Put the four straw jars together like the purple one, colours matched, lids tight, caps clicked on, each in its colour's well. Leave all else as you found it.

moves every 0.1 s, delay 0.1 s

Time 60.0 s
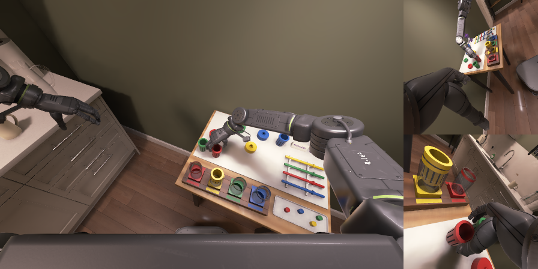C555 R518660342500600500404500473058t513504605i520574605m506574605r491534556l482533550e581579301 L402598326499600500404499473081t513510603i518411604m503410605r489410602l476412586e373544250 E500555

Rt500504500i500495500m500495500
Rt500504500i500495500m500495500
Rt500504500i500495500m500495500
Rt500499500i501500500m500495500
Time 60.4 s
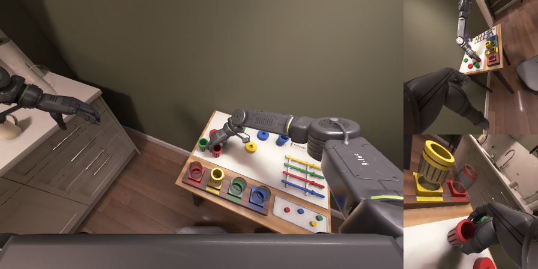C555 R518662342500600500404500473047t513508605i520568605m505568605r491534556l482533550e580581301 L402598326499600500404499473081t513510603i518411604m503410605r489410602l476412586e373544250 E500555

Rt500505500i500498500m500498500
Rt501515498i499494499m500495498r500500498l500500499
Rt501524496i499490498m500492497l500500498
Rt501524496i499489498m499490497r500500497
R501497498t501524496i499487498m499487497l501500498
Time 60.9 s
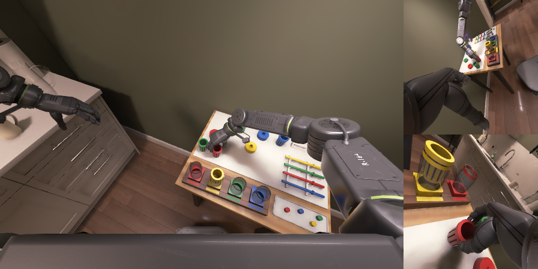C555 R518662342500600500404500473044t513510604i520566605m505566605r491534555l482533549e580581301 L402598326499600500404499473081t513510603i518411604m503410605r489410602l476412586e373544250 E500555

R501486498r500500498l501500498
R500471498r500500498
R497454494t502524495m500488497r500500498l500500498e516469505
R492441488e519462505
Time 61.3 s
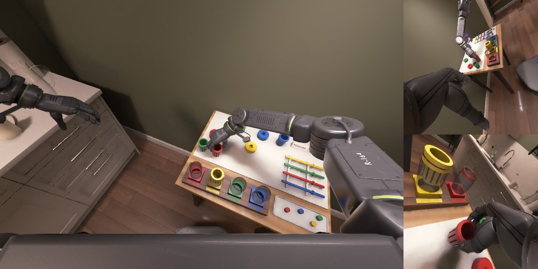C555 R518659341500600500404500473043t513510605i520565605m505565605r492534552l483533546e582579301 L402598326499600500404499473081t513510603i518411604m503410605r489410602l476412586e373544250 E500555

R485437478r500500498l500500498e518460504
R477439469e513461504
R468448460
R462457453r500501498l500501499
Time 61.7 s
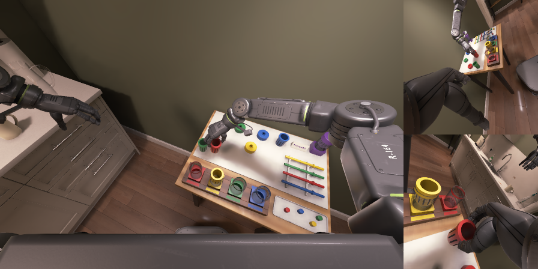C555 R514641337500600501404500473043t513510604i520565605m505566605r492533550l482533545e588567302 L402599326499600500404499473081t513510603i518411604m503410605r489410602l476412586e373544250 E500555

R458466447
R457474446
R463487452e481482511
R472498462
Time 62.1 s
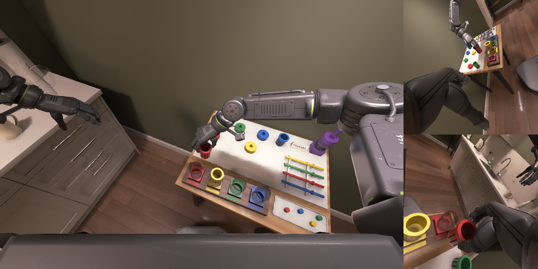C555 R502629322500600501404501473043t513510604i520565605m505566605r492534548l482534544e587558304 L402599326499600500404499473081t513510603i518411604m503410605r489410602l476412586e373544250 E500555

R483503476t501524495r500501499l500501499
R492503487
hold
hold
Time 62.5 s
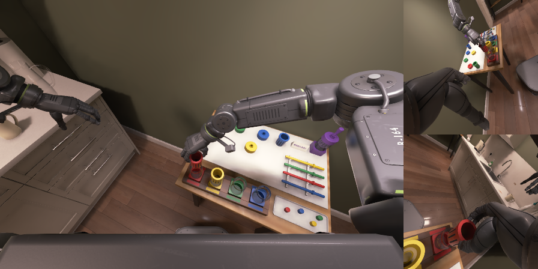C555 R495628313500600501404500473043t513510604i520565605m505566605r492535548l482535543e583554307 L402598326499600500404499473081t513510603i518411604m503410605r489410602l476412586e373544250 E500555

hold
hold
R500504498
R499509498499500500500
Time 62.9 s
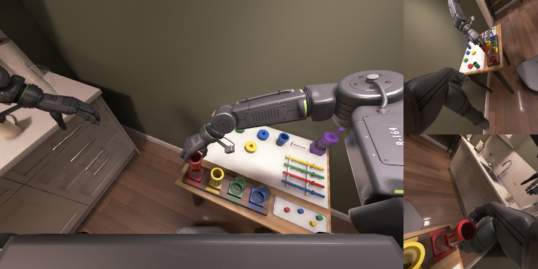C555 R494629312500600500404500473043t513510604i520565605m505566605r492535547l482535543e582554307 L402598326499600500404499473081t513510603i518411604m503410605r489410602l476412586e373544250 E500555

R499517498
R500524498
R501531499
R501535498
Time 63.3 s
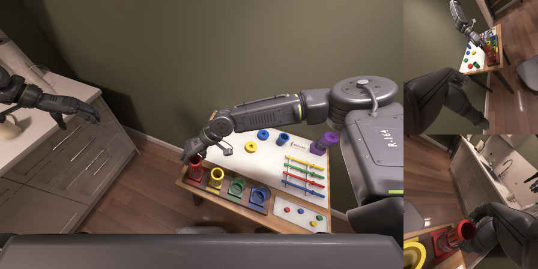C555 R494634312500600499404500473043t513510604i520565605m505566605r492535547l482535543e581557307 L402598326499600500404499473081t513510603i518411604m503410605r489410602l476412586e373544250 E500555

R501535499e490521500
R501531498e490518500
R501521499e493512500
Re498508499
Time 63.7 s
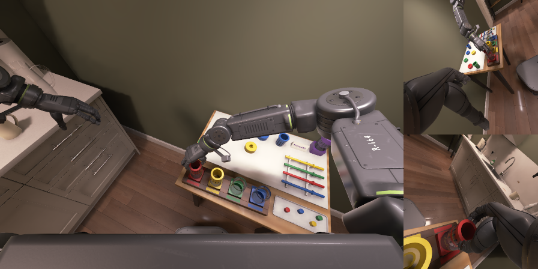C555 R493644312500600499404500473043t513510604i520565605m505566605r492535547l482535543e579564307 L402598326499600500404499473081t513510603i518411604m503410605r489410602l476412586e373544250 E500555

hold
hold
hold
R501500498500499500500t500518497i499491499m501491498r500501499
Rt500506500i500497500m500497500r500501500
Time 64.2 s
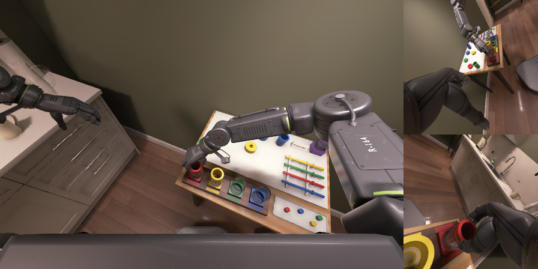C555 R494647312500600499404500473043t513510604i520565605m505566605r492535547l482535543e578566307 L402598326499600500404499473081t513510603i518411604m503410605r489410602l476412586e373544250 E500555

Rt500499500i500501500m500501500r500499500
R501500499500500500500i500501500m499501500r500499500
Rt500499500i500502500m500502500
R501498499t500498500i500503500m500502500
R501489499t500495500i500506500m500506500r500500501l500500501
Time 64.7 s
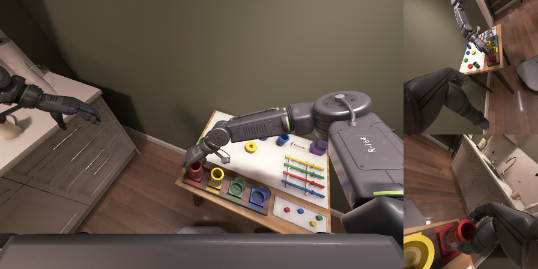C555 R494647312500600499404500473047t512508604i520567605m505567605r492535547l482535543e578566307 L402598326499600500404499473081t513510603i518411604m503410605r489410602l476412586e373544250 E500555

R502480501t500491500i500511500m500511500r500499503
R504476513t500493500l500498504
R507479527t500496500r500499506l500499503
R510493541l501498505
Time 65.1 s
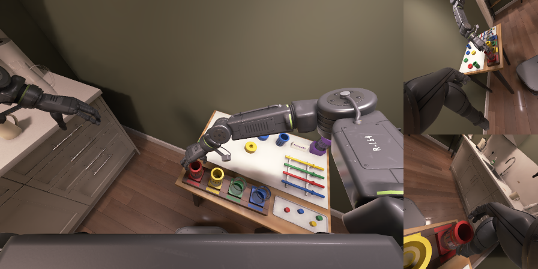C555 R494644313500600499404500473061t512502605i520575606m505575605r492534549l482535543e579564307 L402598326499600500404499473081t513510603i518411604m503410605r489410602l476412586e373544250 E500555

R512507551e493515499
R514518556501500500500r500500502l501499503
R514523559
R514525559r500500501l500500501
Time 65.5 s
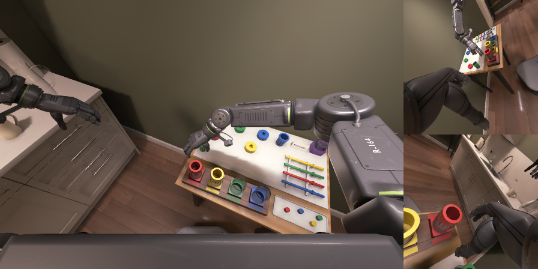C555 R496642325500600499404500473067t512499604i520579605m505579605r492534554l482533549e578567306 L402598326499600500404499473081t513510603i518411604m503410605r489410602l476412586e373544250 E500555

R514526557
R512528545
R509528531
R505521516
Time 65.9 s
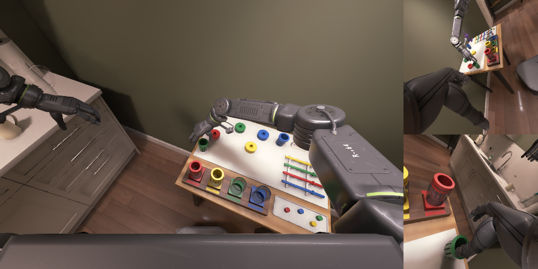C555 R501651345500600499404500473067t512499604i520579605m505579605r492534555l482533550e569576306 L402598326499600500404499473081t513510603i518411604m503410605r489410602l476412586e373544250 E500555

R503512507
hold
hold
hold
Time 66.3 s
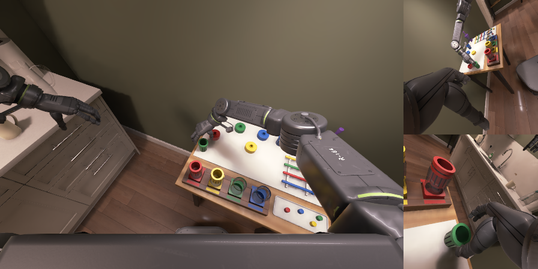C555 R502656350500600500404500473067t512499604i520579605m505579605r492534555l482533550e564581305 L403598326499600500404499473081t513510603i518411604m503410605r489410602l476412586e373544249 E500555

hold
R501506499500501500500t500503500i500497500m500497500
R501513499t500505500i500495500m500495500
R501517499
R501516498t500505500i500495500m500495500
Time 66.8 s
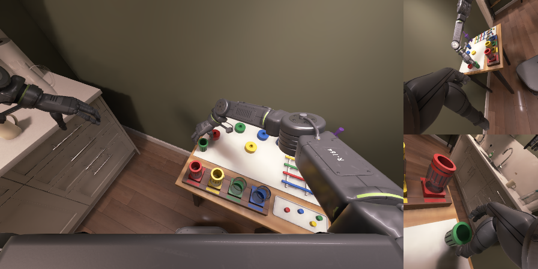C555 R502658350500600500404500473062t512501604i520576605m505577605r492534555l482533550e563582305 L402598326499600500404499473081t513510603i518411604m503410605r489410602l476412586e373544250 E500555

R501510498t500505500i500495500m500495500
Rt500505500i500495500m500495500
Rt500505500i500495500m500495500
R501500499t500504500i500495500m500495500
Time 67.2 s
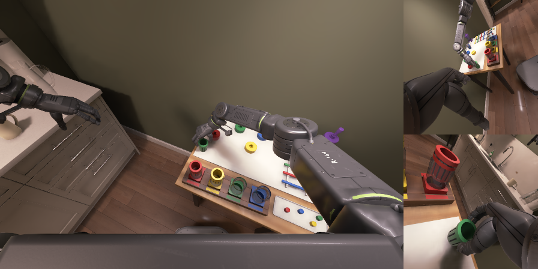C555 R502662350500600500404500474051t512507604i520570605m505571605r492534555l482533550e560584304 L403598326499600500404499473081t513510603i518411604m503410605r489410602l476412586e373544250 E500555

Rt500504500i500495500m500495500
Ri499499500m500499500
Rt501513499i499495500m500496499r500500499l500500499
Rt502522497i499492499m500492498r500500497l500500498
Rt502524496i499489498m500489497l501500498
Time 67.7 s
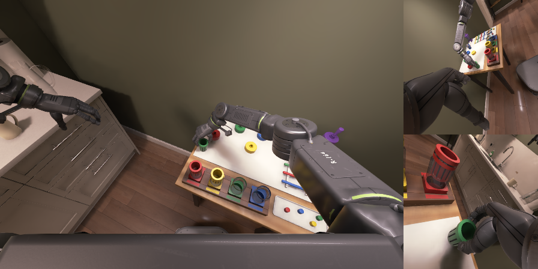C555 R502662350500600500404500474045t512509605i520567606m505568605r492534555l482533550e560584304 L403598326499600500404499473081t513510603i518411604m503410605r489410602l476412586e373544250 E500555

Rt501524495i499487498m500487497l501500498
R501497498r500500498l501501498
R501485498r500500498l500500498e507489504
R502470497500499500500t502523495r500500498l500500498e517479507
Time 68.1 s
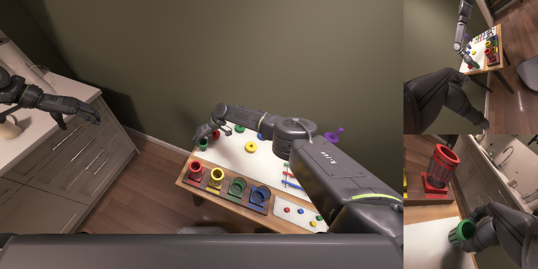C555 R502662350500600500404500474043t512511605i520566605m505567605r492534552l483533547e560584304 L403598326499600500404499473081t513510603i518411604m503410605r489410602l476412586e373544250 E500555

R505452492500497500500e529468509
R510441485500496500500r500500498l500500498e540462507
R518438473500494501500e551459501
R525442462500493501500
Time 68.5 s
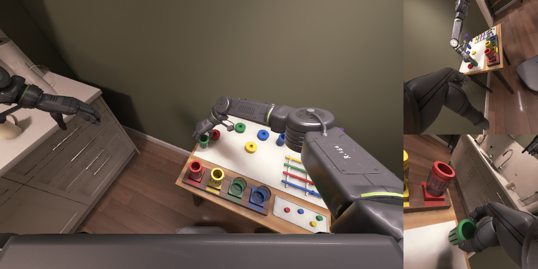C555 R503651349500600500404501472043t512511604i520566605m505567605r492533550l482533545e568576306 L403598326499600500404499473081t513510603i518411604m503410605r489410602l476412586e373544249 E500555

R532453450499492500500r499501499l500501499
R537465443499491500500
R540475437499491500500e555480475
R542481435499491500500e554482470
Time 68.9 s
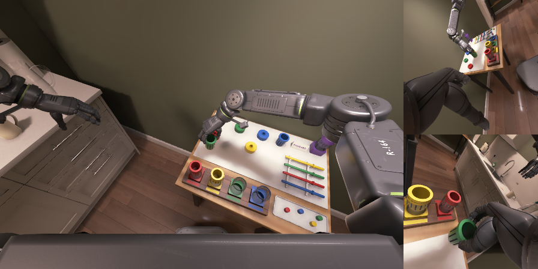C555 R511635336500600501407501464043t512511604i520566605m505567605r492534548l482534544e586565303 L402598326499600500404499473081t513510603i518411604m503410605r489410602l476412586e373544250 E500555

R542484434499491500500r500501499l500501499e552484466
R543486434499492500500e548487463
R542487434499492500500e547487459
R541489436499493500500
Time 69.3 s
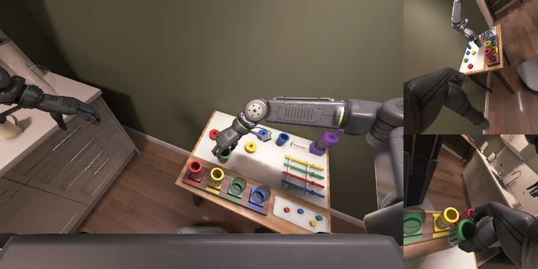C555 R522630319500600501410501457043t512511604i520566605m505567605r491535548l482534543e603560294 L402599326499600500404499473081t513510603i518411604m503410605r489410602l476412586e373544250 E500555

R535496445499494500500
R527504457
R517508473
R509506485
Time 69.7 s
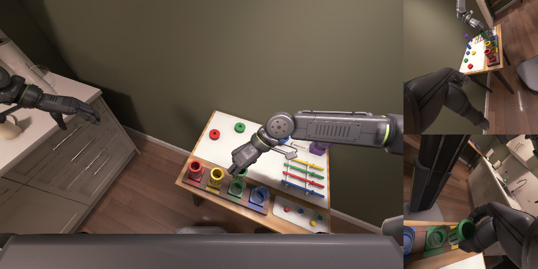C555 R535627300500600501413501450043t512511604i520566605m505567605r492535547l482535543e615557281 L402598326499600500404499473081t513510603i518411604m503410605r489410602l476412586e373544250 E500555

R504503494499499500500
hold
hold
hold
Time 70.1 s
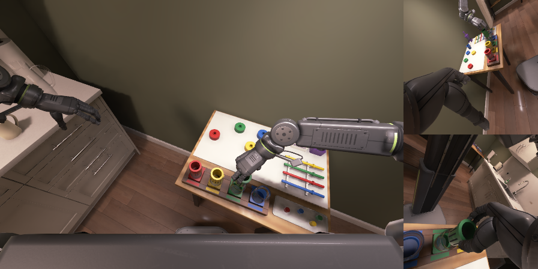C555 R537629296500600500414500449043t512511604i520566605m505567605r492535547l482535543e617558279 L402598326499600500404499473081t513510603i518411604m503410605r489410602l476412586e373544250 E500555

R501503499
R501508499
R501516499
R501524499
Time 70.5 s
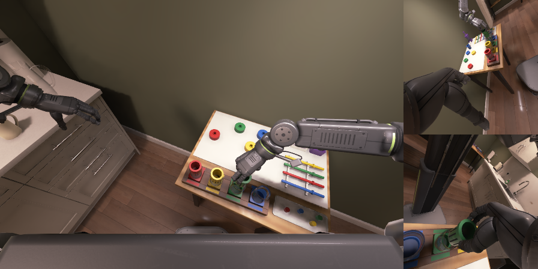C555 R537630296500600500414500449043t512511604i520566605m505567605r492535547l482535543e616558279 L402598326499600500404499473081t513510603i518411604m503410605r489410602l476412586e373544250 E500555

R501531499
R501535499
R501535499500500499500e491515508
R501531499e491512508
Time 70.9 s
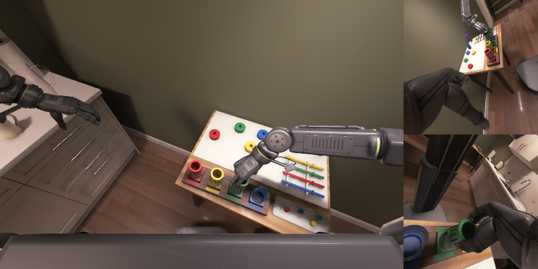C555 R537640296500600500414500449043t512511604i520566605m505567605r492535547l482535543e615562280 L402598326499600500404499473081t513510603i518411604m503410605r489410602l476412586e373544250 E500555

R501521498e494507506
hold
hold
R500501499
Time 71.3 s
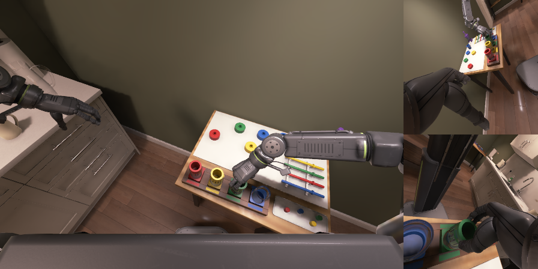C555 R537647296501600499414500449043t512511604i520566605m505567605r492535547l482535543e613565282 L402598326499600500404499473081t513510603i518411604m503410605r489410602l476412586e373544250 E500555

hold
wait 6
R500500499500499500500t501512499i499494500m500494499
Rt500501500i500499500m500499500
Rt500499500i500501500m500501500
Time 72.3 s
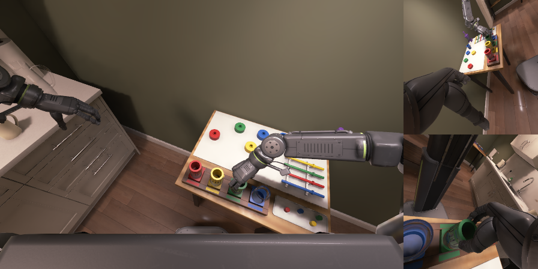C555 R537647296501600500414500449043t512511604i520566605m505567605r492535547l482535543e612565282 L402598326499600500404499473081t513510603i518411604m503410605r489410602l476412586e373544250 E500555

Rt500499500i500502500m500502500
Rt500499500i500502500m500502500
R501498499t500498500i500503500m500503500
R501489499500501501500t500492500i500508500m500508500r500499503l500500502
